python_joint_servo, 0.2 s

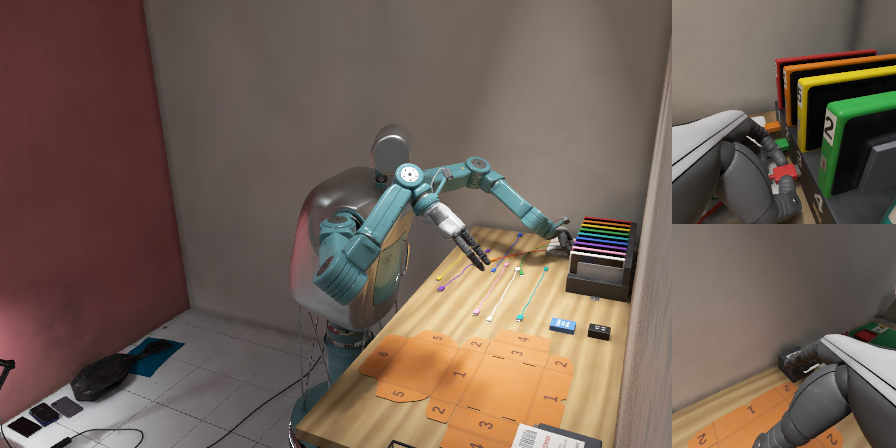R joints 106 64 -43 132 -112 114 -62, 503 -298 314, 51 35 -79, 57 -83 0, 96, tips 15 -12 123, 21 106 124, 4 106 125. L joints 115 62 -124 92 -143 69 -21, 638 521 16, 61 6 -79, 7 -100 -2, 4, tips 15 -33 107, 18 -59 108, 7 -45 63. Torso joints 156. Base. Camera 807 -1431 804, -47 81 -34, 87 49 -5
right.servo_j([1.850, 1.111, -0.757, 2.301, -1.962, 1.982, -1.075])
right.gripper.move(0.096)
right.move_thumb(0.015, -0.012, 0.123)
right.move_index(0.021, 0.106, 0.124)
right.move_middle(0.004, 0.106, 0.125)
left.servo_j([1.999, 1.090, -2.161, 1.610, -2.503, 1.203, -0.369])
left.gripper.move(0.004)
left.move_thumb(0.015, -0.033, 0.107)
left.move_index(0.018, -0.059, 0.108)
left.move_middle(0.007, -0.045, 0.063)
torso.move(0.156)
base.move(0.000, 0.000, 0.000)

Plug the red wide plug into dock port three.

right.servo_j([1.851, 1.107, -0.760, 2.298, -1.965, 1.982, -1.075])
left.servo_j([1.994, 1.080, -2.159, 1.590, -2.496, 1.185, -0.377])
left.gripper.move(0.000)
left.move_thumb(0.022, -0.059, 0.089)
left.move_index(0.024, -0.034, 0.088)
